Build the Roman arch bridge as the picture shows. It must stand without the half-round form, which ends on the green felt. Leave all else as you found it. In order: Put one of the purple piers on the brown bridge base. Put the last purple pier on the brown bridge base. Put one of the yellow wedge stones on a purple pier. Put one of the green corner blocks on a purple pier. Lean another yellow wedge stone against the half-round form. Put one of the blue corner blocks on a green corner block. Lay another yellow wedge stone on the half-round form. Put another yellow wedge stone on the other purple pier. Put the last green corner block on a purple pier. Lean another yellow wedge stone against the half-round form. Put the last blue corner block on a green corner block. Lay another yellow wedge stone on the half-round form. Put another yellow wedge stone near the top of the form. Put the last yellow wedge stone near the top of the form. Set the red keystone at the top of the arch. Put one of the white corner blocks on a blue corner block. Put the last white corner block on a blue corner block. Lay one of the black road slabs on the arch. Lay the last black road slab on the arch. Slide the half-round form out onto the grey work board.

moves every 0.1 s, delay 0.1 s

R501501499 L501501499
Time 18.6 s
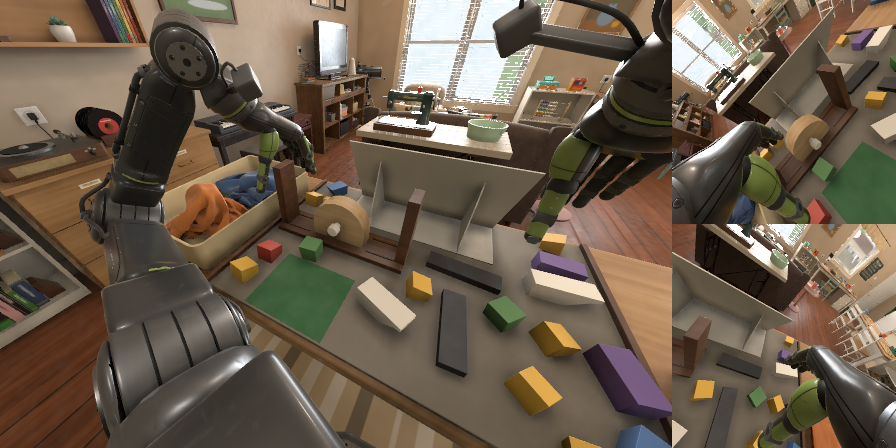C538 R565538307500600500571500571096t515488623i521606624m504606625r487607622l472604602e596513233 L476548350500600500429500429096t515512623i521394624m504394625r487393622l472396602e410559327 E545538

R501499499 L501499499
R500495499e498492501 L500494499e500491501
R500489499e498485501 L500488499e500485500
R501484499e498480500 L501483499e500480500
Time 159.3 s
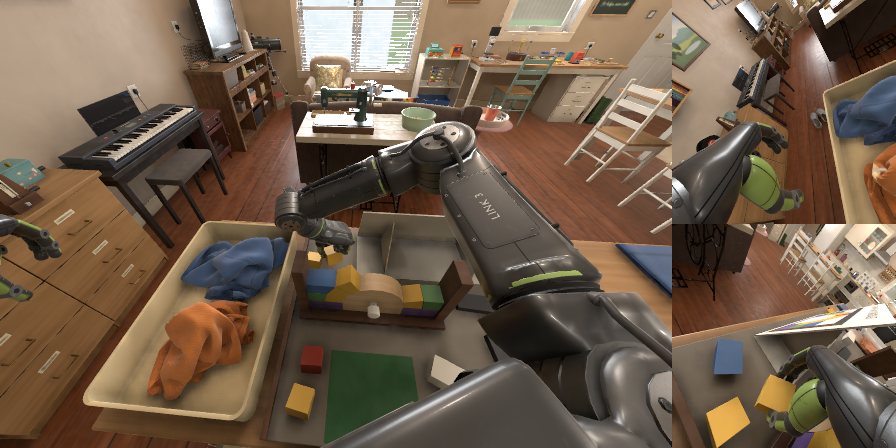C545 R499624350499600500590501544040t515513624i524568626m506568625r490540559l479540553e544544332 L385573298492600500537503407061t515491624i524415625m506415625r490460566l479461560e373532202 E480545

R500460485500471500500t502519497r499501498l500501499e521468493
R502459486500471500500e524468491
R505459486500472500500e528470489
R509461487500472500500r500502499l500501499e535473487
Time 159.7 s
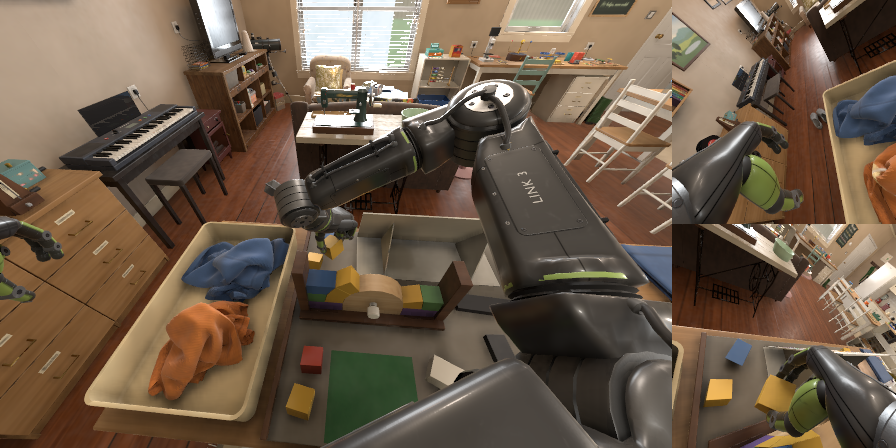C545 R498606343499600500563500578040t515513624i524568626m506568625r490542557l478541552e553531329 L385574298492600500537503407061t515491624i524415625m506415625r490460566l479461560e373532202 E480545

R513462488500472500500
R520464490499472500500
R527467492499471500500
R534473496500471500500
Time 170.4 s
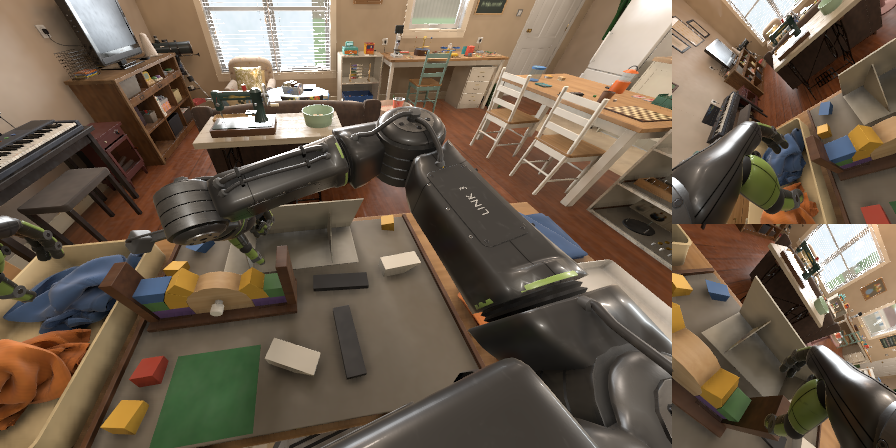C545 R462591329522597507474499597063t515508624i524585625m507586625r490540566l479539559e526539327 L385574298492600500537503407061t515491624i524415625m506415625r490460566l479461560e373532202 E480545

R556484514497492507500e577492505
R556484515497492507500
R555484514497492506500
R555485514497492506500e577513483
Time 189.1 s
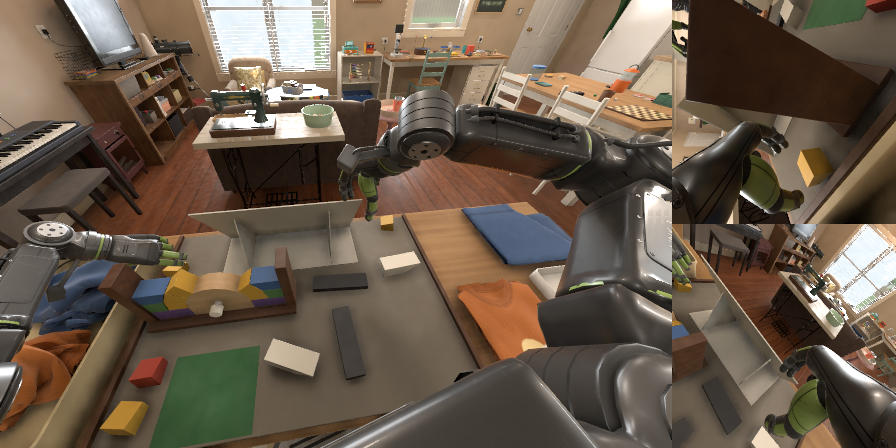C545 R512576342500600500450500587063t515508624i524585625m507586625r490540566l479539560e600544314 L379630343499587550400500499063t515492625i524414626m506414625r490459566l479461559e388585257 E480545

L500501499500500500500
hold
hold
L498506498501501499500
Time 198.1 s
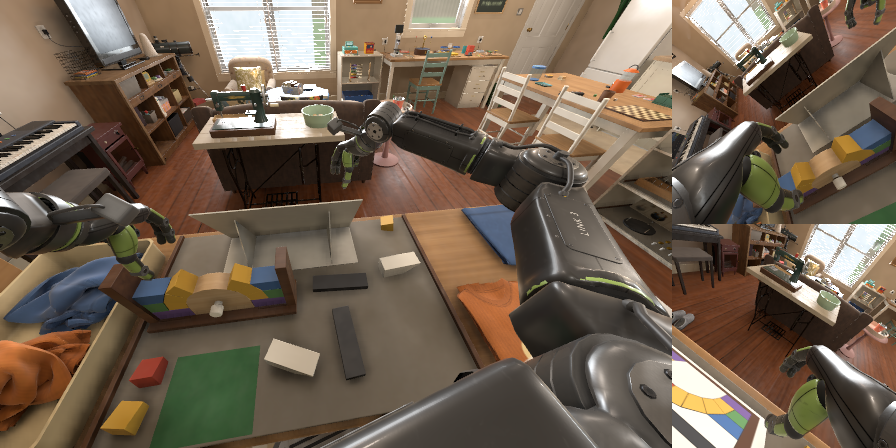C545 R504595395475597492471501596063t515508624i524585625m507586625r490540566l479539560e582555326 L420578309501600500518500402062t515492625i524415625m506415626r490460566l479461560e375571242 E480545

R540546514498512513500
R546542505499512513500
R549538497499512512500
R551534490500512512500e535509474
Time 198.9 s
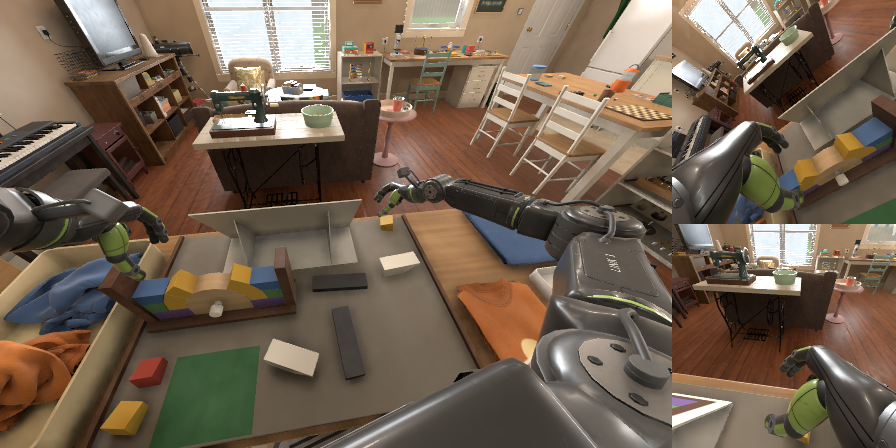C545 R540627399441581503505500600063t515508624i524585625m507586625r490540566l479539560e604569309 L418577308500600499518499402062t515492625i524415625m506415626r490460566l479461560e374570242 E480545

R516508493501503503500
R507504496500502502500
R502502498
hold
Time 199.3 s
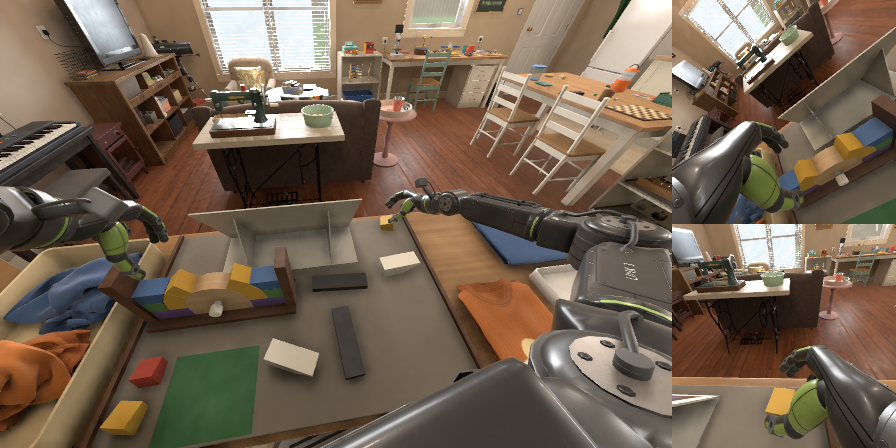C545 R548630396436577507510500599063t515508624i524585625m507586625r490540566l479539560e608570305 L418576308500600499518499402062t515492625i524415625m506415626r490460566l479461560e374570242 E480545

hold
hold
hold
R498499499
hold
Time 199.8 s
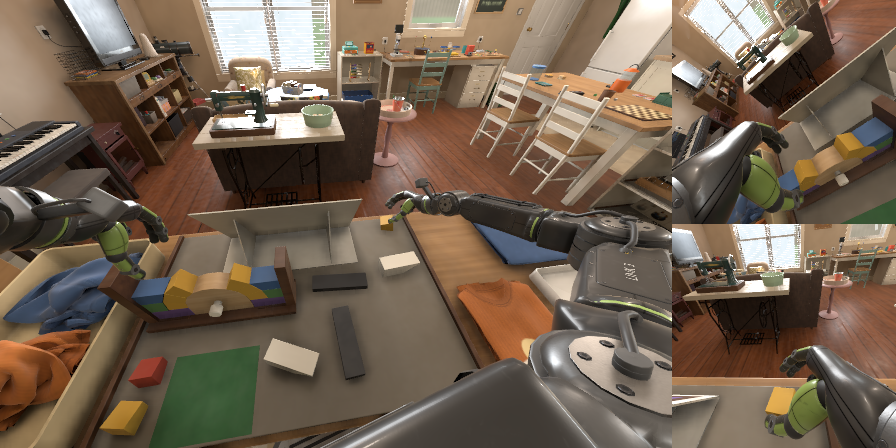C545 R548630396436576507511500599063t515508624i524585625m507586625r490540566l479539560e608570305 L418576308500600499518499402062t515492625i524415625m506415626r490460566l479461560e374570242 E480545

hold
R499501499
hold
hold
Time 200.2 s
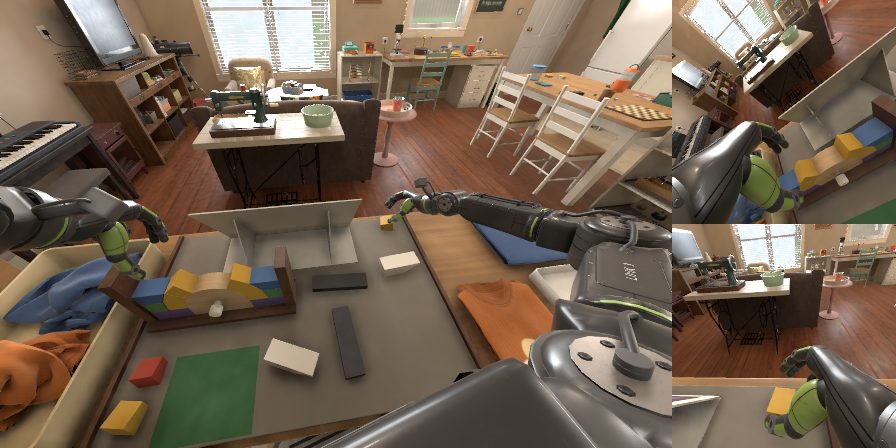C545 R547630396436576507510500599063t515508624i524585625m507586625r490540566l479539560e608570305 L418577308500600499518499402062t515492625i524415625m506415626r490460566l479461560e374570242 E480545

R501504499
R502510499
R502516500
R502519500
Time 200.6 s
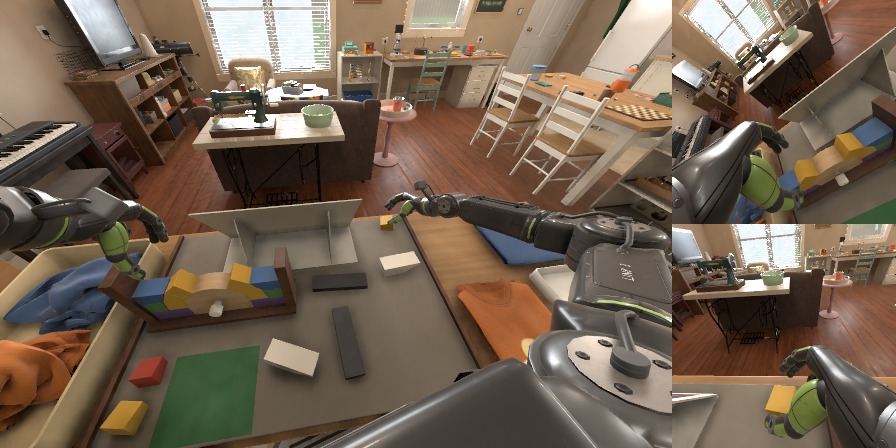C545 R548633396436576507510500599063t515508624i524585625m507586625r490540566l479539560e608571305 L418577308500600499518499402062t515492625i524415625m506415626r490460566l479461560e374570242 E480545

R501520500
R501518500t500506500i500494500m500495500
R500513499
R499508499t500506500i500495500m500495500
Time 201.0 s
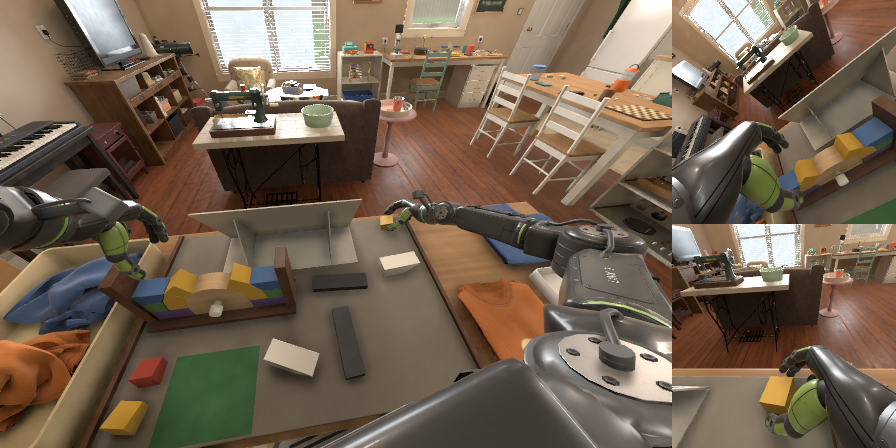C545 R548641397436576507510500599057t515511624i524582625m507583625r490540566l479539560e606575306 L418577308500600499518499402062t515492625i524415625m506415626r490460566l479461560e374570242 E480545

Rt500504500i500495500m500495500
R501502499t500504500i500495500m500495500
Rt500504500i500495500m500495500
Rt500504500i500501500m500495500
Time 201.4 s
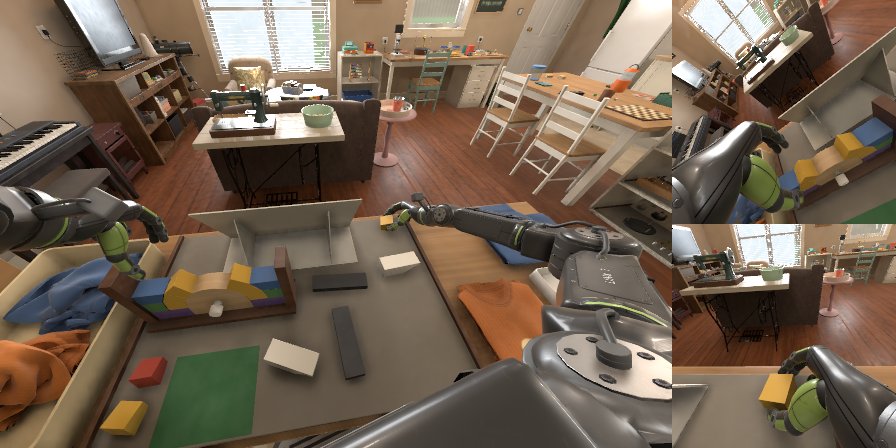C545 R548642397436576507510500599045t515516624i524576625m507576625r490540566l479539560e605577306 L418577308500600499518499402062t515492625i524415625m506415626r490460566l479461560e374570242 E480545

R500500499t500504500i500502500m500495500
Rt500502500i500498500m500499500
Rt501509499i500494500m500496499r500501498l500500498
Rt501515497i499491499m499493497r500500497
R500499500t501517497m499492497r500500497l501500497
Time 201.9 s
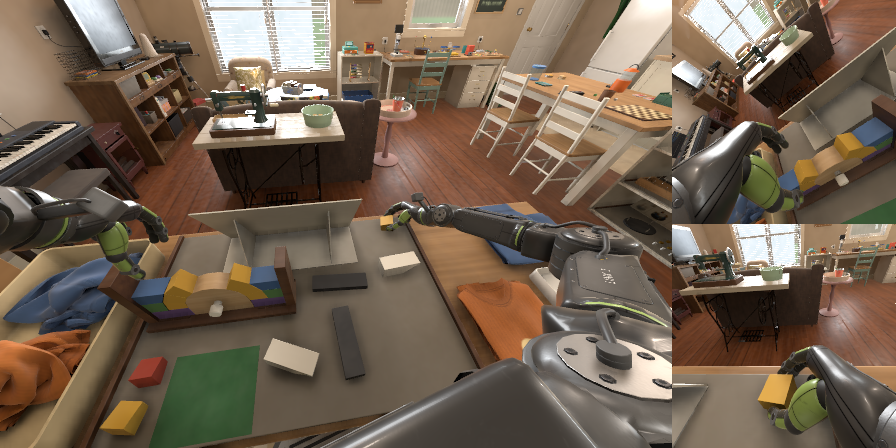C545 R548642396436576507510500599042t515518624i524575625m507575626r490540566l479539559e605577306 L418577308500600499518499402062t515492625i524415625m506415626r490460566l479461560e374570242 E480545

R500491500t501518497i499491499m500490498r500500497
R499481499t501517497r500500497l501501498
R497467499499499495500r500500497l500500498
R494456498499499490500i499491498m499491497r500500497l500500498
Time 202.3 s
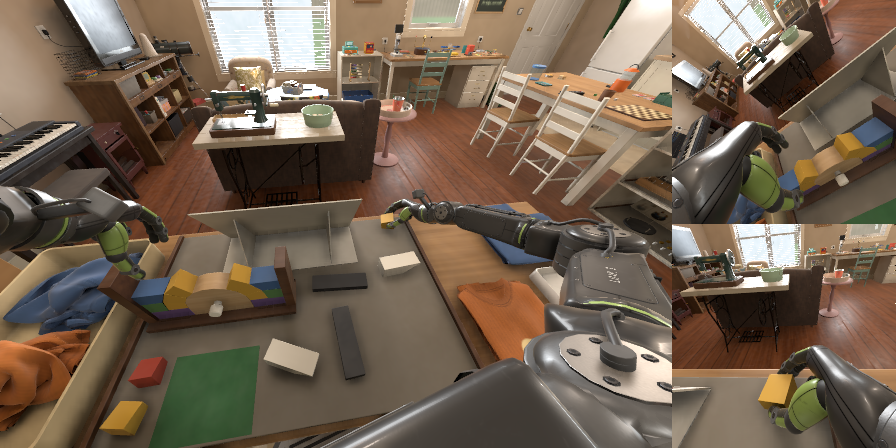C545 R548638396436576507511500599040t515519624i524574626m507574626r490540562l479540556e606574305 L418577308500600499518499402062t515492625i524415625m506415626r490460566l479461560e374570242 E480545

R488448496499500487500
R480446493498500485500r500501497l500501498
R471448490498499484500e491481513
R462454487499499483500e484481519
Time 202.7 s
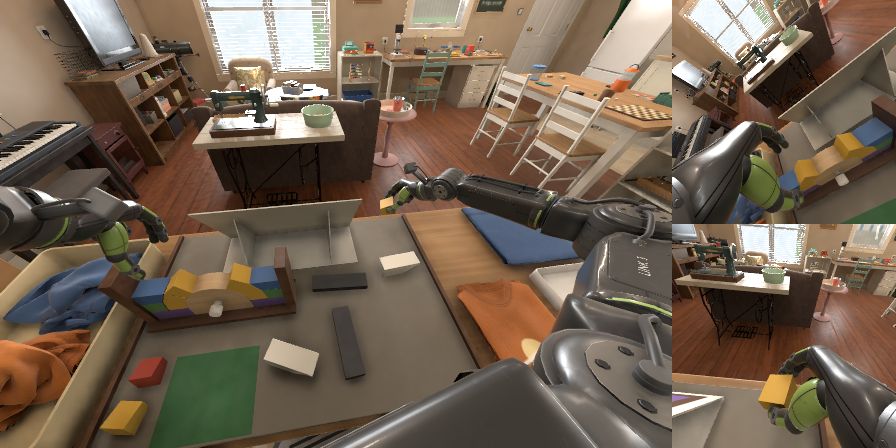C545 R543617395451587505510500600040t515519624i523573625m506573625r490540559l479540554e608564306 L418576308500600499518499402062t515492625i524415625m506415626r490460566l479461560e374570242 E480545

R454461484499499483500r499501498l500501498e476485524
R449467482498499484500
R446471481498499484500
R445473480498498484500r500502499
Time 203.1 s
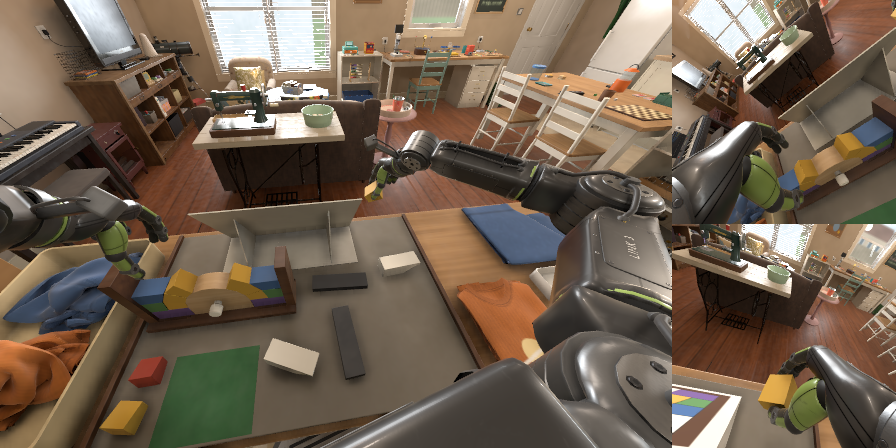C545 R526600389473596503509499600040t515519624i523573625m506573625r490542556l478542551e598557316 L418576308500600499518499402062t515492625i524415625m506415626r490460566l479461560e374570242 E480545

R446473480498498484500e444476529
R446474480498499483500
R446474480498499483500
R447475480498499484500
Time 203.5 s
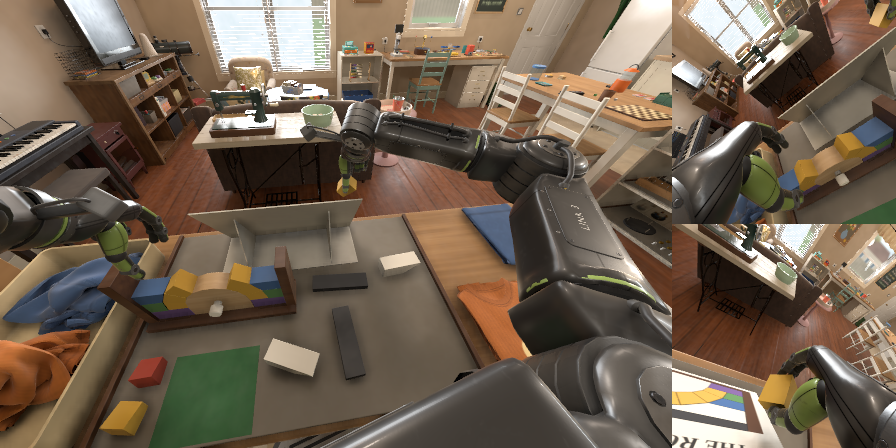C545 R504588381498600500508500600040t515519624i523573625m506573625r490543555l478542551e575548328 L418576308500600499518499402062t515492625i524415625m506415626r490460566l479461560e374570242 E480545

R448475481499499484500
R450476482499499485500
R456480484499499487500e436478491
R465484486500500489500
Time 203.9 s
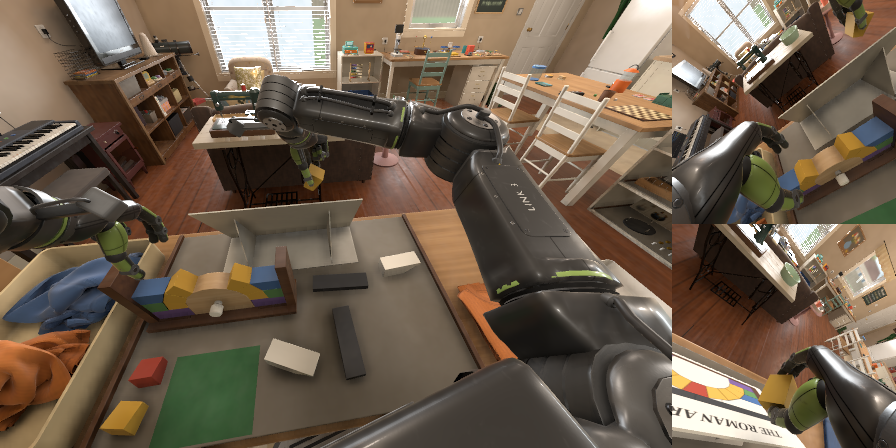C545 R480575372524597498507501600040t515519624i523573625m506573625r490543555l478542551e538537329 L418576308500600499518499402062t515492625i524415625m506415626r490460566l479461560e375570242 E480545

R476488490500500492500
R485493494500499495500
R494497497
hold
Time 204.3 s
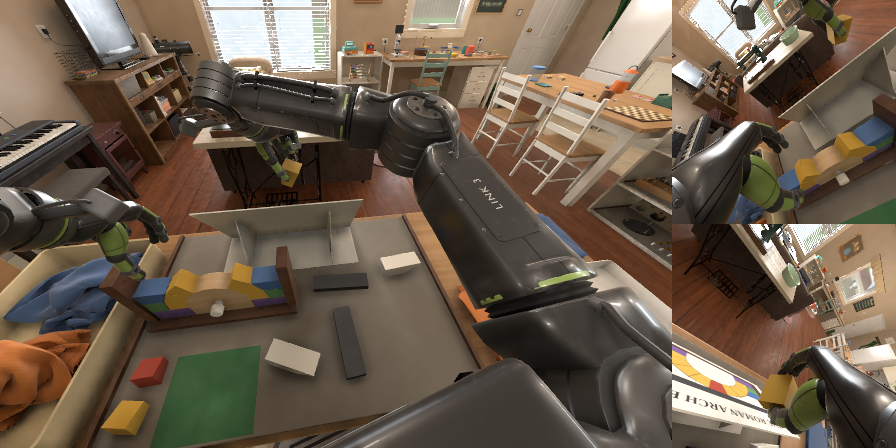C545 R470571368535594498506500600040t515519624i523573625m506573625r490543555l478542551e527534326 L419577308500600499518499402062t515492625i524415625m506415626r490460566l479461560e375570242 E480545

hold
hold
hold
hold
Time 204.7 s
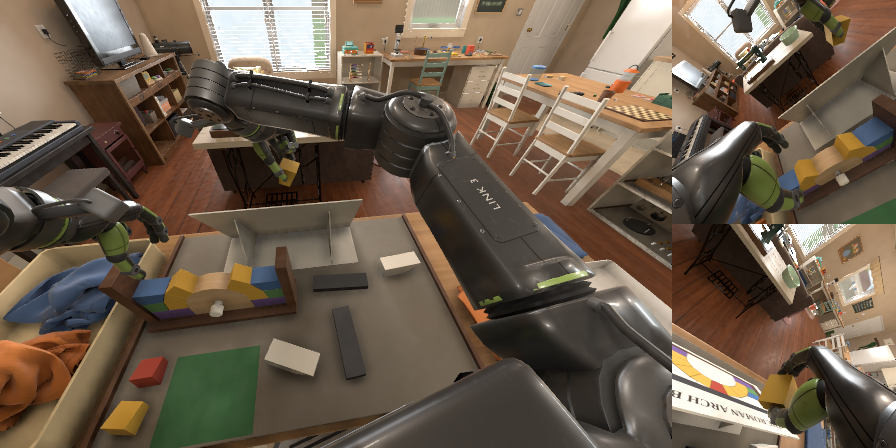C545 R470571368534594498506500600040t515519624i523573625m506573625r490543555l478542551e527534326 L419577308500600499518499402062t515492625i524415625m506415626r490460566l479461560e375570242 E480545

hold
R503501499t500518497m500492498
hold
hold
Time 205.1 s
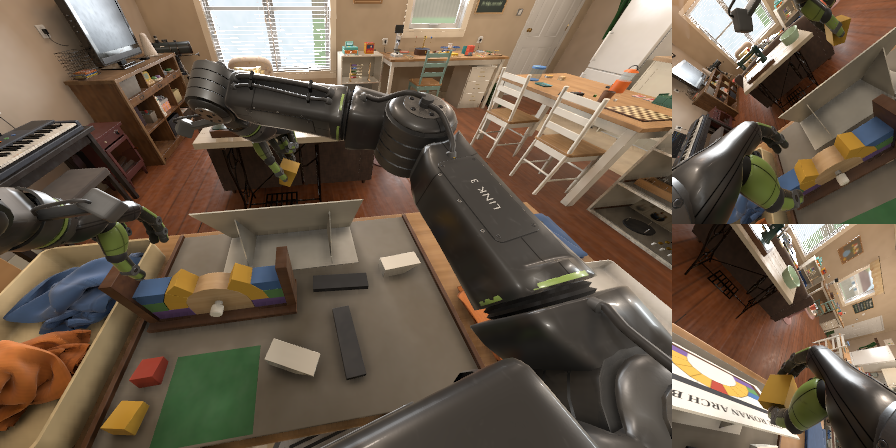C545 R470571368534594498506500600040t514518624i523573625m506573625r490543555l478542551e527534326 L418577308500600499518499402062t515492625i524415625m506415626r490460566l479461560e375570242 E480545

hold
B498502502
B489508510
B477518522
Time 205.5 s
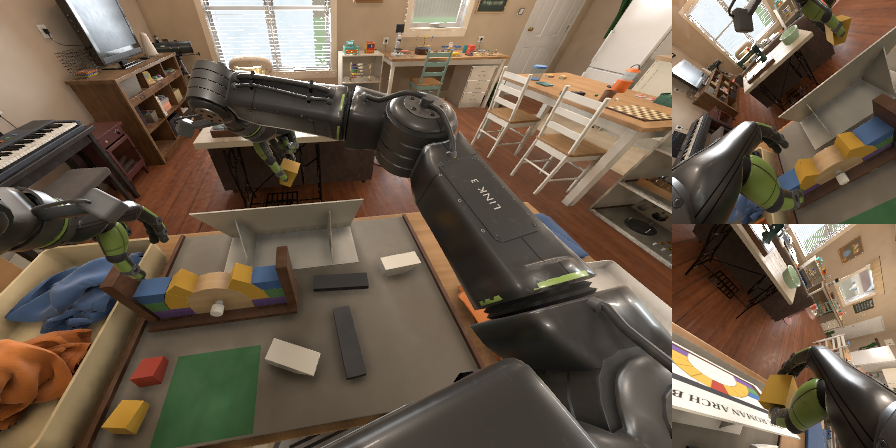C546 R470571367534594498506500600040t514519624i523573625m506574626r490543555l478542551e526534324 L418577308500600499518499402062t515492625i524415625m506415626r490460566l479461560e374570240 E480545

B466526533
B458531540
B455534543
R501501500 B457533541
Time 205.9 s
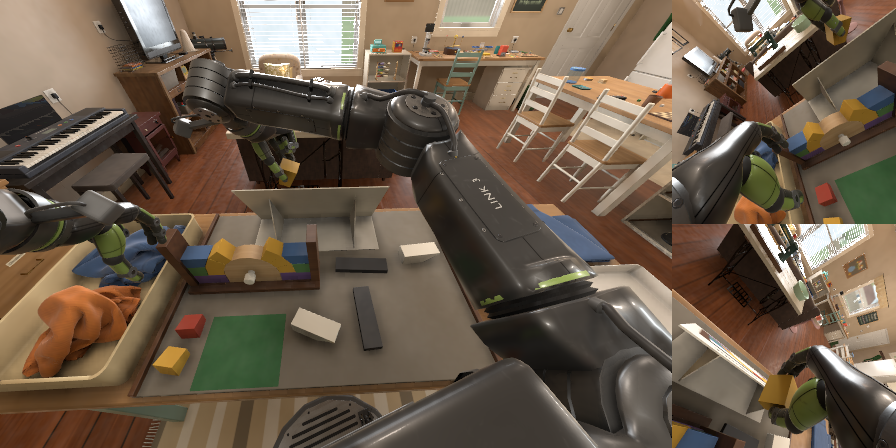C545 R470570367534594498506500600040t514519624i523573625m506574626r490543555l478542551e530534328 L419576307500600499518499402062t515492625i524415625m506415626r490460566l479461560e376570246 E480545

B464528535
B473520526
B485511514
hold
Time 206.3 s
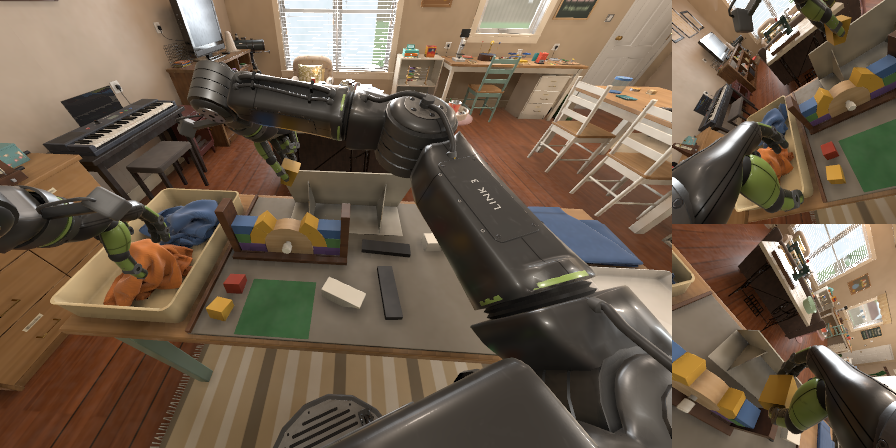C545 R471571369535594498506499600040t514518624i523573625m506574626r490543555l478542551e529535329 L419577309500600500518500402062t515492625i524415625m506415626r490460566l479461560e377570246 E480545

hold
hold
hold
hold
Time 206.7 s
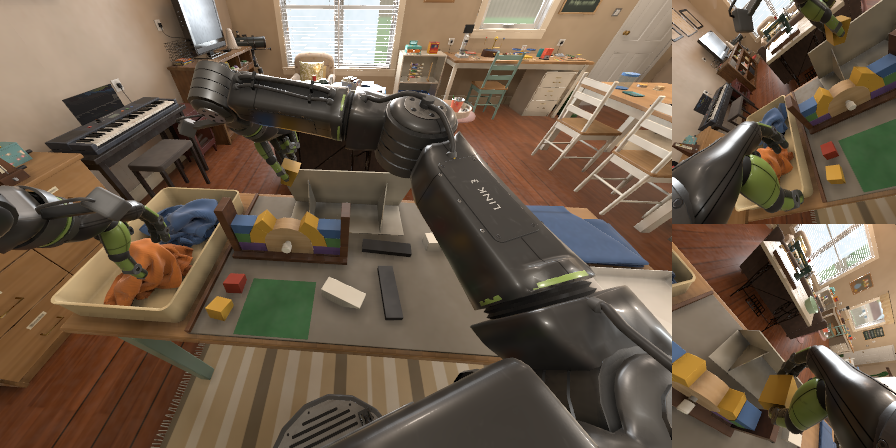C546 R470572368534594498506500600040t514519624i523573625m506574626r490543555l478542551e527535325 L419577308500600499518499402062t515492625i524415625m506415626r490460566l479461560e375570241 E480545

hold
hold
hold
Rt502518496
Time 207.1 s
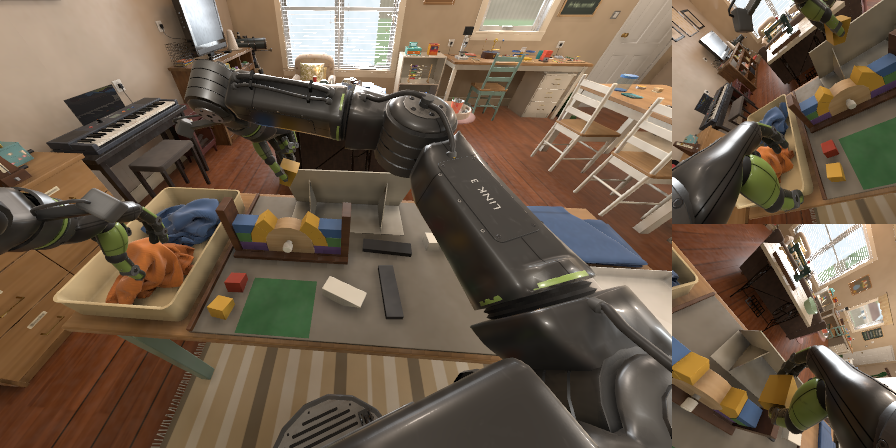C545 R470571368534594498506500600040t514518624i523573625m506574626r490543555l478542551e527534326 L419577308500600499518499402062t515492625i524415625m506415626r490460566l479461560e375570242 E480545

hold
R500504498
R499510498
R499522499
